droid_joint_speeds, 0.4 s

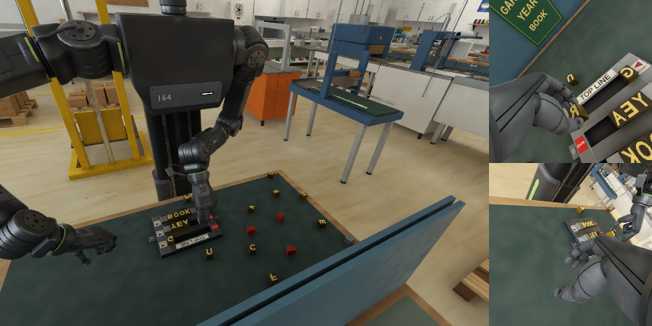R joints 56 77 -108 107 113 -46 -110, 250 -305 929, 0 0 -100, -44 90 0, 38, tips 13 14 105, 20 64 105, 6 65 105, -8 34 56, -18 33 50. L joints -26 3 -49 119 -39 -76 44, 234 -21 930, -11 0 -99, -99 1 11, 19, tips 13 -23 104, 20 -55 105, 5 -55 105, -9 -35 47, -18 -35 43. Torso joints 923. Base. Camera 751 -171 1474, -73 42 -54, 46 88 5

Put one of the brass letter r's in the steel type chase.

[0.00, 0.00, 0.00, 0.00, 0.00, 0.00, 0.00, 0.52, 0.000, 0.000, 0.000, 0.000, 0.000, 0.000, 0.000, 0.000, 0.000, 0.000, 0.000, 0.000, 0.000, 0.000, 0.000, -0.08, -0.04, -0.05, -0.09, -0.11, 0.05, 0.09, 0.95, -0.003, 0.001, -0.002, 0.000, 0.000, 0.000, 0.000, 0.000, 0.000, 0.000, 0.000, 0.000, 0.000, 0.000, 0.000, 0.000, 0.000, 0.000, 0.000]
